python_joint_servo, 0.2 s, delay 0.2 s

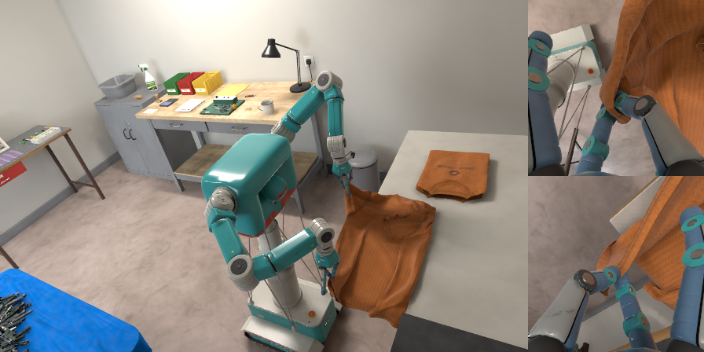R joints 62 56 -49 101 80 -100 48, 474 -270 916, 1 0 -100, 100 10 1, 0, tips 0 -3 123, 76 0 122, 0 6 128, -85 0 118. L joints 130 57 -127 128 -71 48 106, 363 192 962, 7 -1 -100, 86 50 5, 0, tips 0 2 123, 75 0 122, 0 -6 128, -75 0 122. Torso joints 414. Base. Camera 968 -1074 2000, -54 65 -54, 84 50 -23
right.servo_j([1.077, 0.976, -0.855, 1.764, 1.400, -1.742, 0.832])
right.gripper.move(0.000)
right.move_thumb(0.000, -0.003, 0.123)
right.move_index(0.076, 0.000, 0.122)
right.move_middle(0.000, 0.006, 0.128)
right.move_ring(-0.085, 0.000, 0.118)
left.servo_j([2.277, 0.996, -2.209, 2.240, -1.241, 0.830, 1.854])
left.gripper.move(0.000)
left.move_thumb(0.000, 0.002, 0.123)
left.move_index(0.075, 0.000, 0.122)
left.move_middle(0.000, -0.006, 0.128)
left.move_ring(-0.075, 0.000, 0.122)
torso.move(0.414)
base.move(0.000, 0.000, 0.000)

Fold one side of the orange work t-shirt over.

right.servo_j([1.060, 1.007, -0.857, 1.835, 1.416, -1.734, 0.873])
right.move_thumb(0.000, 0.027, 0.097)
right.move_middle(0.000, -0.043, 0.079)
right.move_ring(-0.086, 0.000, 0.117)
left.servo_j([2.251, 0.963, -2.232, 2.315, -1.300, 0.774, 1.950])
left.move_thumb(0.000, -0.028, 0.097)
left.move_middle(0.000, 0.044, 0.079)
torso.move(0.413)
